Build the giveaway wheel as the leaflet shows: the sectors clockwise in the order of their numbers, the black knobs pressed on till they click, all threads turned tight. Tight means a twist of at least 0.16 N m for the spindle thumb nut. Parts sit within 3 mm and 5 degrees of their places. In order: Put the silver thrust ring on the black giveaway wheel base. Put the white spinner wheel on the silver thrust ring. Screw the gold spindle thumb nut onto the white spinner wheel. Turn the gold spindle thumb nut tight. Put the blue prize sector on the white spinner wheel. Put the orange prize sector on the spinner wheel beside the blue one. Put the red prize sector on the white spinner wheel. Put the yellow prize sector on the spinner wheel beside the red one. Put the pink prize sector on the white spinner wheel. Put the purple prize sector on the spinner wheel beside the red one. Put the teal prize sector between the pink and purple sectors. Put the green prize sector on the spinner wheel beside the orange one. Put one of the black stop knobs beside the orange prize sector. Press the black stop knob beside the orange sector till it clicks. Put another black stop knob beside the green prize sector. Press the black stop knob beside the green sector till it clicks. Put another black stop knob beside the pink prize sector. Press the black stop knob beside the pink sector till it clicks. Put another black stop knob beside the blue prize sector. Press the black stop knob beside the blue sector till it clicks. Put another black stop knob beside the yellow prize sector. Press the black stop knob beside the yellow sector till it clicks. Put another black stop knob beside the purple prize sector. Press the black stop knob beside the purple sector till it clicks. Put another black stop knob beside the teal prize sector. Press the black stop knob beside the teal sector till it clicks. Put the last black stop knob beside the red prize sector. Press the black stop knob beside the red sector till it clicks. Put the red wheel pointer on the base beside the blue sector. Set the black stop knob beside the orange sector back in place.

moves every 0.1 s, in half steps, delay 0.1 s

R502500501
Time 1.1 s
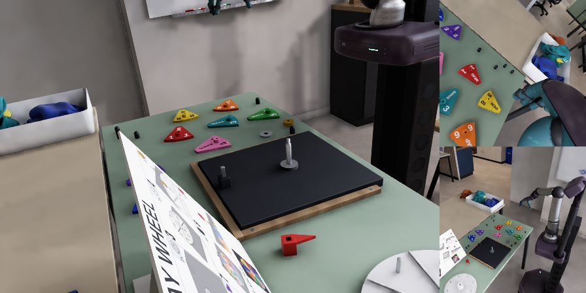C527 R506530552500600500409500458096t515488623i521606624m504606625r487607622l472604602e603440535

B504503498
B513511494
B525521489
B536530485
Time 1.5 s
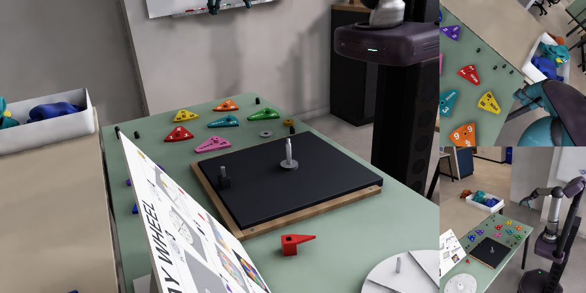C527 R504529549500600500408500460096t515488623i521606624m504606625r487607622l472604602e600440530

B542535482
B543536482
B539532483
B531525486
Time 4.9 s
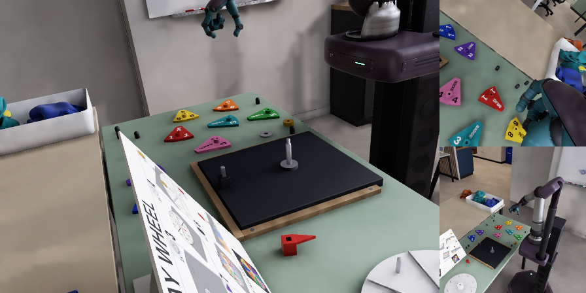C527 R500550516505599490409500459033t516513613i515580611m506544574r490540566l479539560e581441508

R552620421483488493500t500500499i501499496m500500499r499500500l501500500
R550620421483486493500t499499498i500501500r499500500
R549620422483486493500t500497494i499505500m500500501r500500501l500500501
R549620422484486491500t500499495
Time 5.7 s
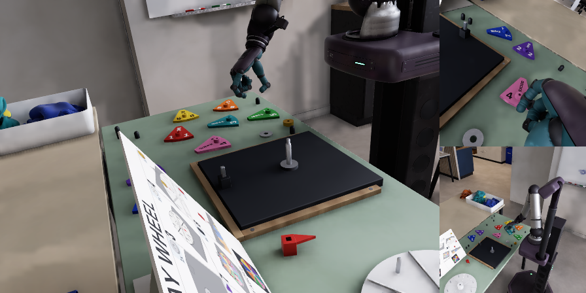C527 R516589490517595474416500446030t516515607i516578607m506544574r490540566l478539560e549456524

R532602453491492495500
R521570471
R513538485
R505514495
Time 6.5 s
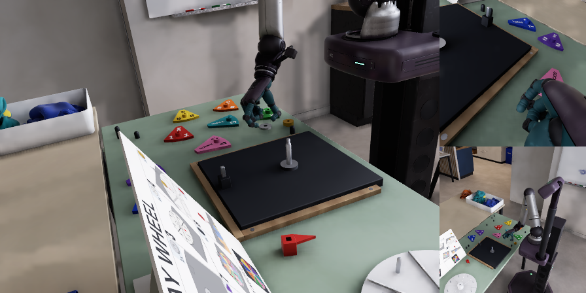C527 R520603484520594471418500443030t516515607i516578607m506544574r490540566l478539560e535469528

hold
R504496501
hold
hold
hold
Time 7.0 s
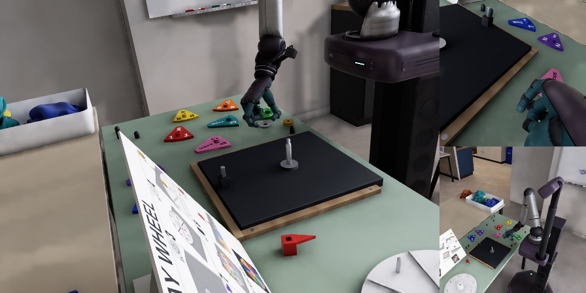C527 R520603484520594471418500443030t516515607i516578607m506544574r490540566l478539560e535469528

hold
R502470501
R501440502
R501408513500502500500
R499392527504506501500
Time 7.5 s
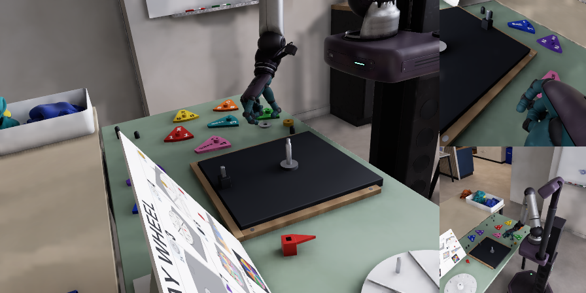C527 R520597484520594471418500443030t516515607i516578607m506544574r490540566l478539560e542462526

R494400557507514504500
R490416587511522505500
R485438610512530508500
R483450624515532506500
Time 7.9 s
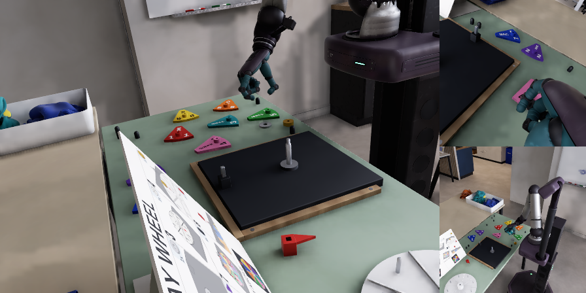C527 R518582494515595474413500450030t516515607i516578607m506544574r490540566l478539560e560449521

R482460628517534507500
R481466632519534507500
R481472632519534505500
R481476632519534505500
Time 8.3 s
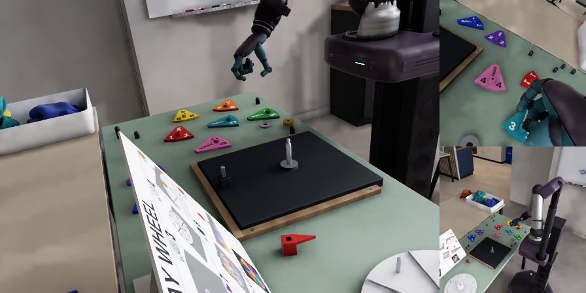C527 R515576514507598480405500467030t516515607i516578607m506544574r490540566l478539560e569446520

R481478632520534504500
R481480632520534504500
R481486632520534502500
R480492629518534501500
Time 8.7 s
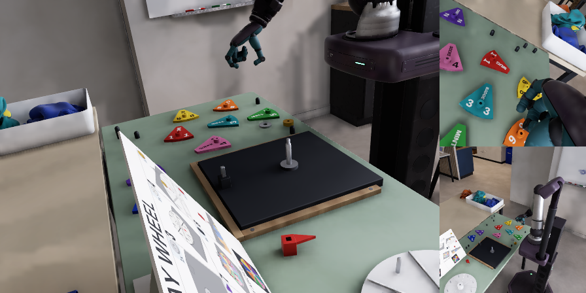C527 R511572536502599490401500486030t516515607i516578607m506544574r490540566l478539560e570445521

R483508612516530501500
R487518590514524502500
R492518556510514501500
hold
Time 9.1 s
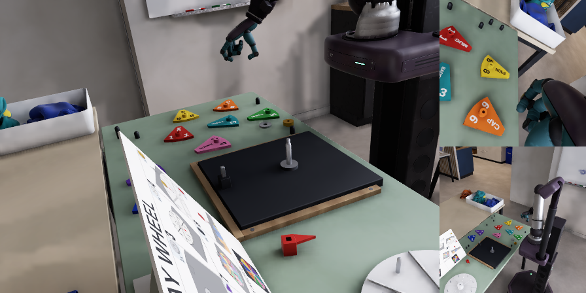C527 R508574554500600498400500502030t516515607i516578607m506544574r490540566l478539560e567447525

hold
hold
hold
R508512471494492500500
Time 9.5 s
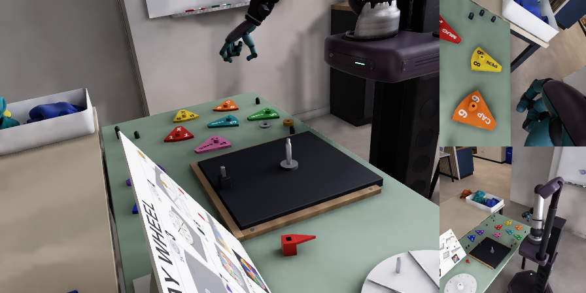C527 R508574556500600500400500504030t516515607i516578607m506544574r490540566l478539560e567448526

R515524440489484501500
R523540405482474499500
R527546383479466500500
R532552372476462497500
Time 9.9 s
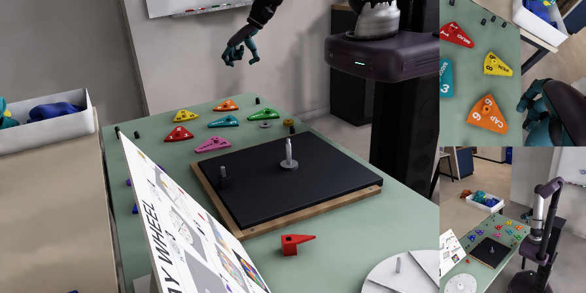C527 R510578547501600494400500494030t516515607i516578607m506544574r490540566l478539560e565449527

R531554368474460497500
R531556368474462495500
R531558368475462493500
R531562369475462493500
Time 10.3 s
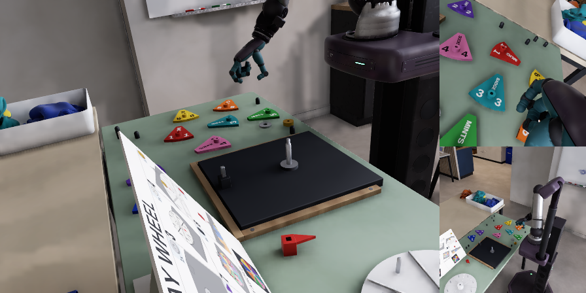C527 R515587525506598481404500473030t516515607i516578607m506544574r490540566l478539560e557454532

R530566373477462492500
R526568393481468493500
R520566416485476494500
R513548448
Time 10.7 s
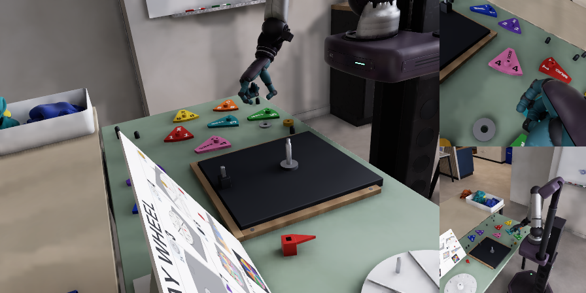C527 R520598505515595472411500454030t516515607i516578607m506544574r490540566l478539560e544465536

R508526473494492498500
hold
hold
hold
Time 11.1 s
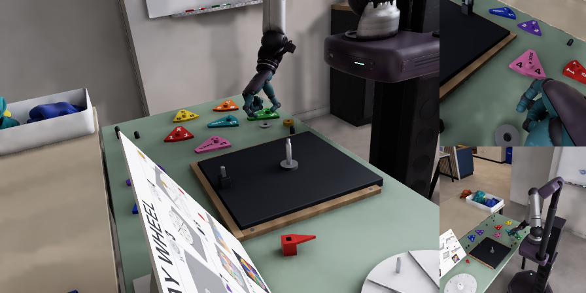C527 R521603500518594469413500450030t516515607i516578607m506544574r490540566l478539560e541468538

hold
R502526501
R502550499e470552531
R504550499
R502530499
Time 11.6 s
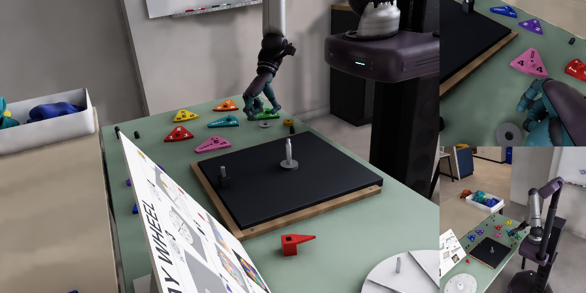C527 R521607500518593469413500450030t516515607i516578607m506544574r490540566l478539560e537474541

hold
R502502499
hold
hold
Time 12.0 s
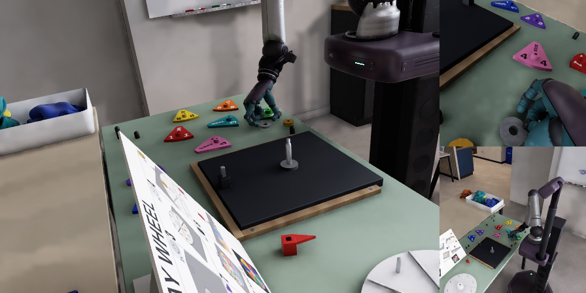C527 R521610500518594469413500450030t516515607i516578607m506544574r490540566l478539560e536476542

R502500501
R502504501
R502506501
R502508501
R502508501
R502508501
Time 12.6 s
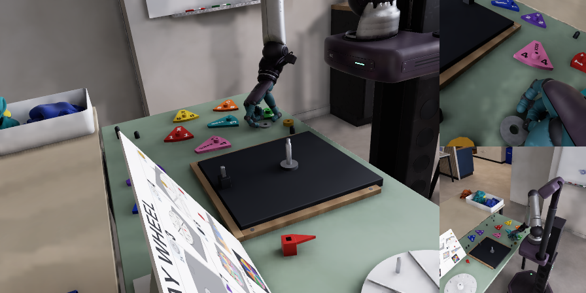C527 R522611500518594469414500450030t516515607i516578607m506544574r490540566l478539560e536477542

R502508499
R502500501
hold
hold
hold
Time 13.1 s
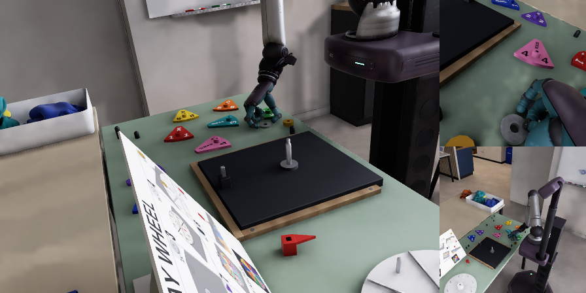C527 R522611500518594469413500450030t516515607i516578607m506544574r490540566l478539560e536477542

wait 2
Rt499502499i500498500
Rt500504499i500495500
hold
R501498498t501505500i501495500
Rt501504500i501495500
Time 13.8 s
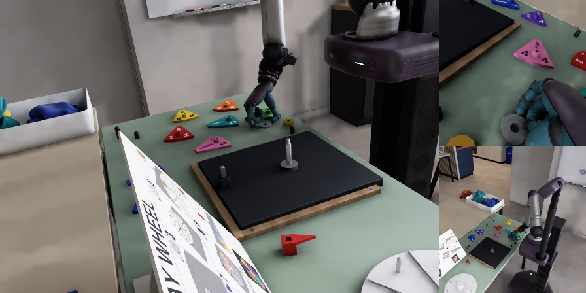C527 R522611500518594469413500450024t516520606i517573608m506544574r490540566l478539560e535477543

Ri501495500
Rt500502500i500495500
R502500501t500499499i500499499
Rt499501499i500497498m500500498r500500498l501500498
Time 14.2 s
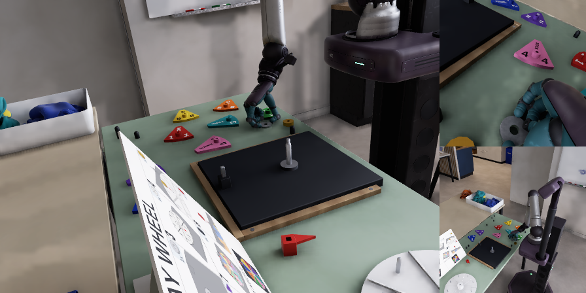C527 R521611500517594469413500450020t517521607i517569608m506544574r490540566l478539560e536477542

Rt500502499m500500497r500500497
Rt500505499i500496499m500500497r500500497l501500497
Ri501495499m500500497r500500497
R502502499t500505499i501494499m500500497r500500497l500501498
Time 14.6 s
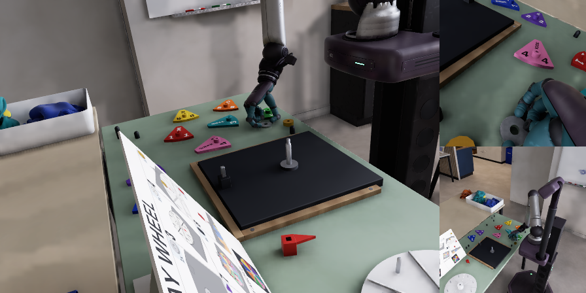C527 R522611500518594469413500450020t517522607i517569607m506544571r490540563l479539557e536477542

Rt500505498i501493498m500500497l500501498
R502502499t500506498m500500497r500501498l500501498
hold
Rt500507498i501491498m500501497r500501498l500501498
hold
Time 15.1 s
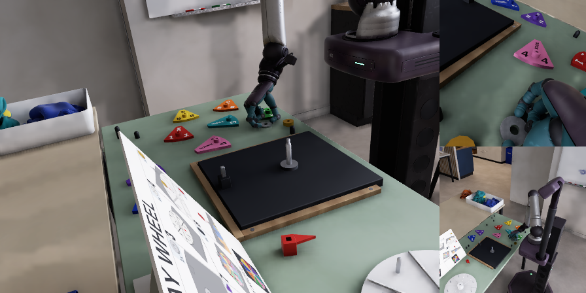C527 R522611500517594469413500450019t517522607i517569607m506544566r490541560l479541554e536477543

Rt500509497i502490497m500501498r500501498l500501498
hold
Rm500500498r500501498
R502498501
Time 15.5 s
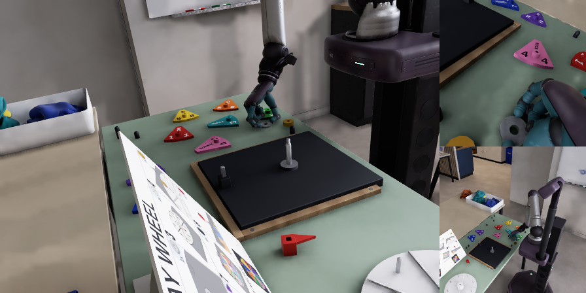C527 R522611500517594469413500450020t517522607i518569608m506545564r490542558l478542552e536477543

R502492499
R502484499t500508497r499501499l500500499
R501478498t500505498i500494498
R500472500t500503498i500496498
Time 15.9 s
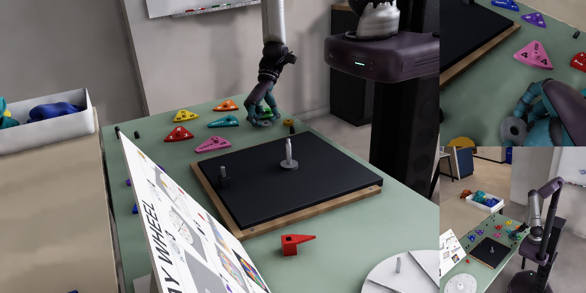C527 R522609500518594469413500450019t517523607i517569608m506545563r490543556l478542551e537475542

R500458500
R502442492i501495498m500500501
R504424470500496500500
R507416440500492500500
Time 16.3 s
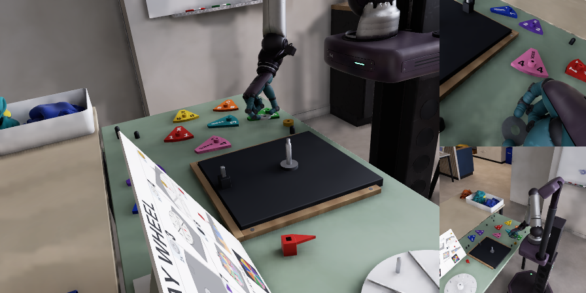C527 R522601499518594469414500450019t517523606i517569608m506545563r490543556l478542551e542467537

R508424405500486500500
R509438380500484500500l501500501
R511454366500482500500
R511462360500480500500
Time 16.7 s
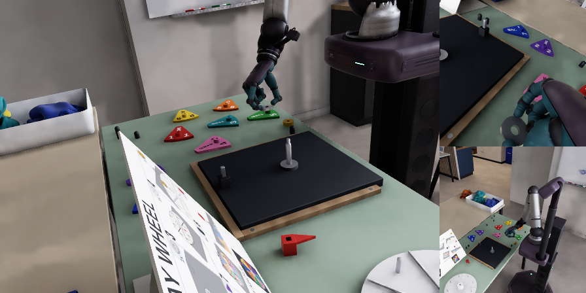C527 R523591482520594471418500443019t517523606i517569608m506545564r490543556l478542551e547457525

R511468358500480500500t500502499
R512470356498480499500
R514474356498480499500e491494435
R512478356498480499500e487500436
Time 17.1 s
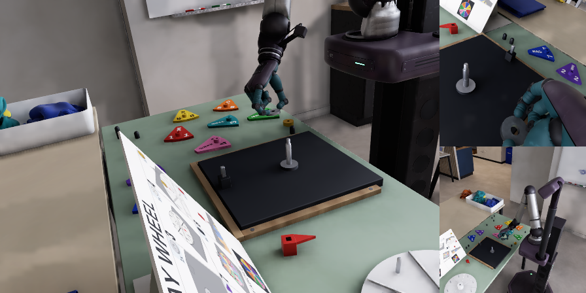C527 R525586459524594474425500434019t517523607i517569608m506545564r490543556l478542552e547455513

R512482356499480502500e483506435
R513490360499480502500
R512504379499482502500t500503498i501494498
R510516407500486500500t500504498i501493497m500500499
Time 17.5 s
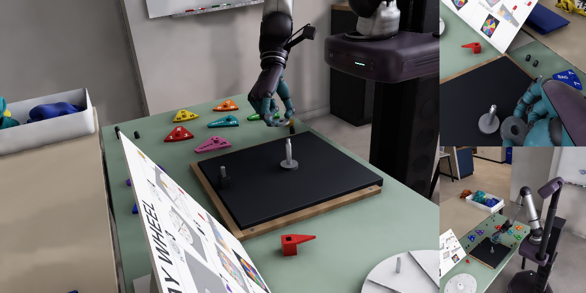C527 R526584436526594477433500426019t517523607i517569608m506545564r490543556l478542552e544456502

R506516443t500505498i501492497l500500499
Rt500506498i501491497
Rt500505498i501493497
Rt500502498i501495498
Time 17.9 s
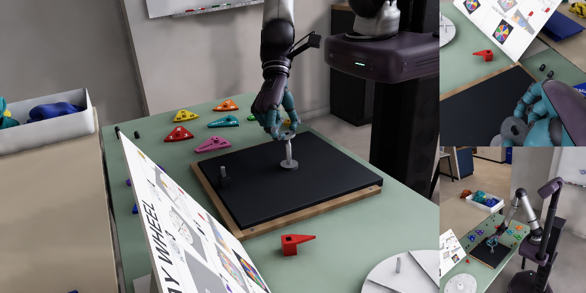C527 R527586429527594478436500423019t517523607i517569608m506545563r490543556l478542551e541459497

hold
Rl500500501
Rt500502499m500500501
R503500503499500504500
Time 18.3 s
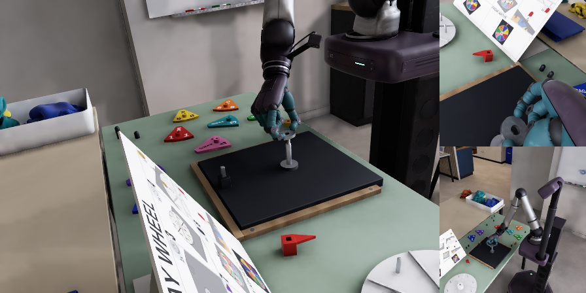C527 R527586429527594478436500424019t517523606i517569608m506545563r490543556l478542551e541459497

R504500501501500511500
R506498500505500518500
R507498498508500523500
R507496498508500523500e553480422
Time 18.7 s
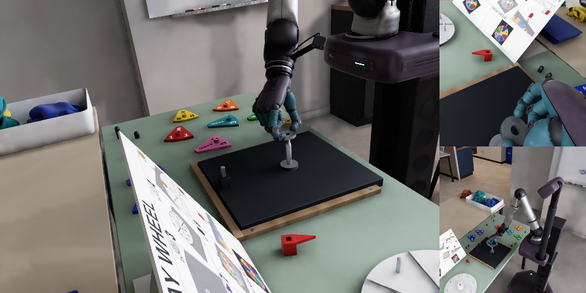C527 R527587429520596479436497423019t517523607i517569608m506545564r489543556l478542551e545456490

R504498499505500518500
hold
hold
hold
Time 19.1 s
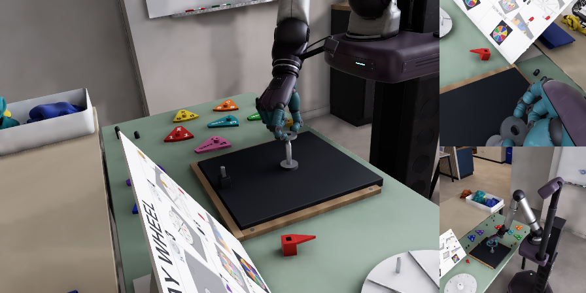C527 R528587428512598482436494423019t517523607i517569608m506545564r489543556l478542551e550455482

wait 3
R501498504
R501500504e501500496
R501510504e496508484
R501520504e491514473
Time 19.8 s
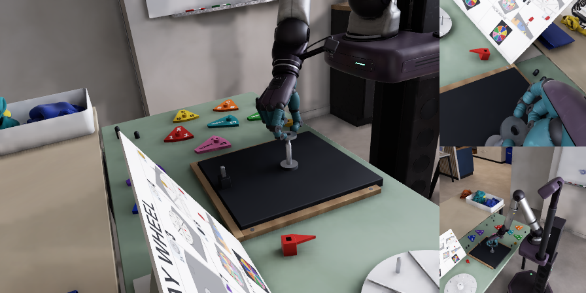C527 R527587429512598482436494423019t517523607i517569608m506545564r489543556l478542551e551455481

R501526502e487520465
R501526502e487520465
R501524502e489520466
R501526502e491520464
